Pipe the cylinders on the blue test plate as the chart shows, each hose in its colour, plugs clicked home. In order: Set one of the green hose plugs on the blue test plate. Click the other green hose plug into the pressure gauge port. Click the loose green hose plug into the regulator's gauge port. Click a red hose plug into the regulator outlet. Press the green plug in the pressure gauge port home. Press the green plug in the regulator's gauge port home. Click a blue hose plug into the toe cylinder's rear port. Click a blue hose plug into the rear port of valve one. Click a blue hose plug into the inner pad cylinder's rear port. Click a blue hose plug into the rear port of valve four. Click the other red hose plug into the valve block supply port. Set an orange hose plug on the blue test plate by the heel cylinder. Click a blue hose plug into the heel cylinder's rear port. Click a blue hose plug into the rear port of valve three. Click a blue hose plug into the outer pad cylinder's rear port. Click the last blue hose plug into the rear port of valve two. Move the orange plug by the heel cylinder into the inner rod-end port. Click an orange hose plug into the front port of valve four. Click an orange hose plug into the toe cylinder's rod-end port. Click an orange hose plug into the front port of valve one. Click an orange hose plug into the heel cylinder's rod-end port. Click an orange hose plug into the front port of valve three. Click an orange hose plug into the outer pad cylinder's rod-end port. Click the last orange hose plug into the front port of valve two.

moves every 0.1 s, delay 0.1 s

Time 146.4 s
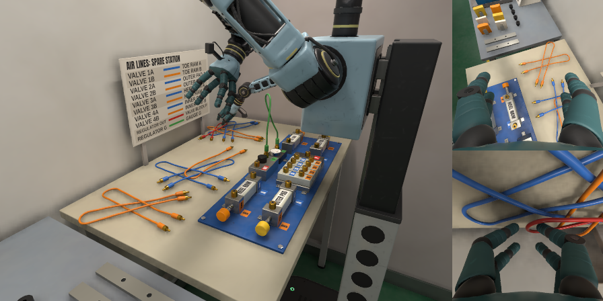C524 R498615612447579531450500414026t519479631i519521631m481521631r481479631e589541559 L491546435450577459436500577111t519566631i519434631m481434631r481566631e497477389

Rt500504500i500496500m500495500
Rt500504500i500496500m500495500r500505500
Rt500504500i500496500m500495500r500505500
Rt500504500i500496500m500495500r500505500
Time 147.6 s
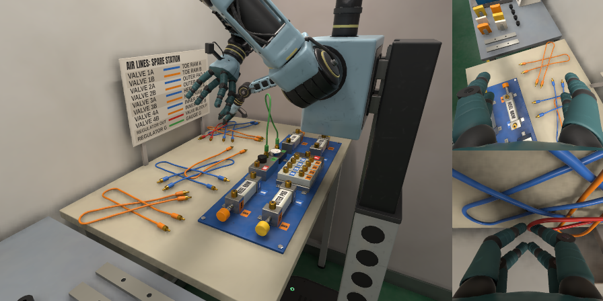C524 R498615612447579531450500414004t519492632i519511632m481507632r481493632e589541559 L491546435450577459436500577111t519566631i519434631m481434631r481566631e497477389

Rt500509496i500487494m500487494r500513494
Rt500523487i500467480m500468478r500532479
Rt500532477i500453463m500455460r500544460
Rt500534474i500451457m500454454r500546455
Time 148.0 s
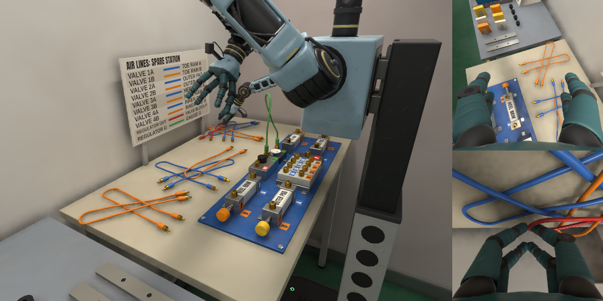C524 R498615612447579531450500414002t519493632i519511632m481505632r481495632e589541559 L491546435450577459436500577111t519566631i519434631m481434631r481566631e497477389

hold
hold
hold
Rm500455455
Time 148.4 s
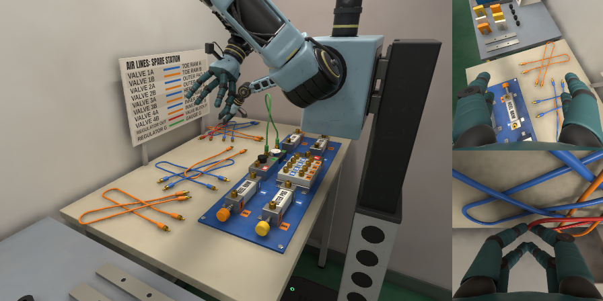C524 R498615612447579531450500414001t518493632i519511632m481504632r481495632e589541559 L490546435450577459436500577111t519566631i519434631m481434631r481566631e497477389

hold
hold
hold
hold
